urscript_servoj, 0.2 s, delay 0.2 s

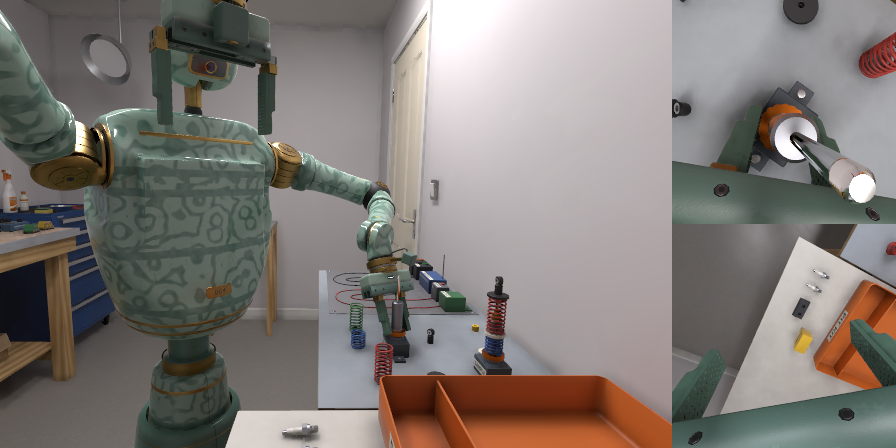R joints 134 32 -102 87 -102 127 -164, 451 -168 1304, 0 0 -100, 11 99 0, 110. L joints 59 67 -82 123 61 -65 -117, 433 262 916, 44 -17 -88, -36 -93 -1, 39. Torso joints 386. Base. Camera 856 -404 1242, -67 73 -13, 73 68 3
servoj([2.3456, 0.5613, -1.7785, 1.5224, -1.7824, 2.2122, -2.8546]) # right
rq_move(0) # right
servoj([1.0225, 1.1668, -1.4373, 2.1427, 1.0633, -1.1295, -2.0442]) # left
rq_move(165) # left
set_torso([0.386])
set_base([0.000, 0.000, 0.0000])

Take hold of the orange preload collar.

servoj([2.3435, 0.5596, -1.7784, 1.5223, -1.7828, 2.2107, -2.8527]) # right
servoj([1.1004, 1.2031, -1.5098, 2.0866, 1.2131, -0.9558, -2.4765]) # left
rq_move(130) # left
set_base([0.000, 0.000, 0.0003])
